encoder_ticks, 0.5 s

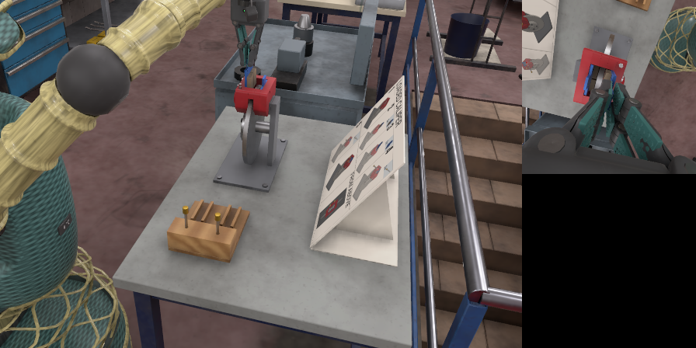R joints 137 -4 85 64 -45 -102 -16, 608 282 306, 1 0 -100, -100 6 -1, 5. Torso joints 268. Camera 812 -830 753, -11 81 -58, 98 17 5
3602,2000,3011,2771,1537,883,1869,5,268

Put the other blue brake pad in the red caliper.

3596,2004,3006,2785,1537,898,1873,0,268
